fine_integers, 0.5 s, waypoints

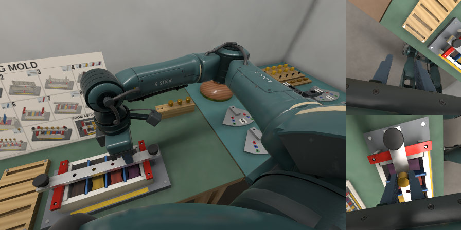R 348 -58 110, -1 -1 -100, -97 23 1, 21. L 328 310 242, 0 0 -100, 16 -99 0, 42. Base. Camera 99 -44 470, 61 -39 -69, -53 -85 0
34778,-5795,11049,19371,-24597,-26,2069,32781,31033,24206,31294,2538,-55,4200,0,0,0

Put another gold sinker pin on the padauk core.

34777,-5796,11049,19371,-24607,-32,3169,32766,31018,24220,31294,2538,-54,4200,4,5,2
